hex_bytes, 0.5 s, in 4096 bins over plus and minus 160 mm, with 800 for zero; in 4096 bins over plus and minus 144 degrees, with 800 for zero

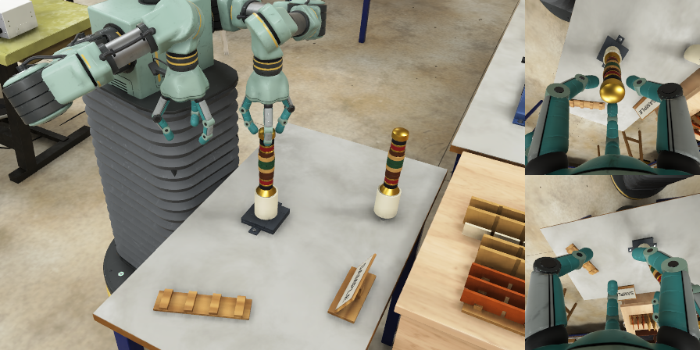R -150 599 933, 0 100 0, 94 0 34, 65, tips 0 -40 146, 35 20 147, -35 20 147. L 14 632 982, 0 100 0, 85 0 53, 46, tips 0 31 146, 27 -15 146, -27 -16 147. Base. Camera 888, 0 61 79, 100 -1 0

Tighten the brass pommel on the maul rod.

8008008008008008008AC8008008008008008008008008008047FC7FC8017FE518ACB800800800800800800800800800800800800
